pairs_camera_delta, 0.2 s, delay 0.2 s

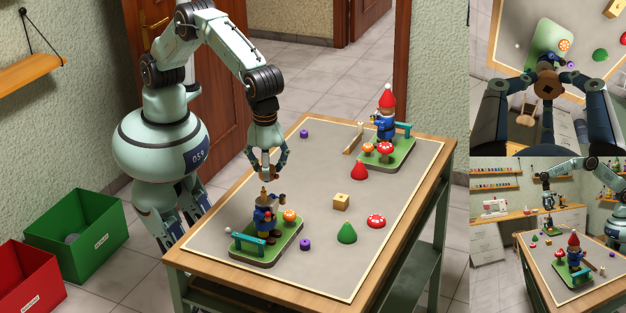R 82 36 1644, 6 83 56, 82 28 -50, 40, tips 0 -28 146, 25 14 146, -24 14 146. Base. Camera 1126, -9 -85 -52

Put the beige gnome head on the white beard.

position x=-12 y=+15 z=+2 rotation rx=-0.5 ry=-4.5 rz=-2.2 grip=-15 thumb thumb_x=+0 thumb_y=+10 thumb_z=-4 index index_x=-12 index_y=-7 index_z=-5 middle middle_x=+13 middle_y=-8 middle_z=-6 | base forward=+0 left=+0 turn_left=+0.0
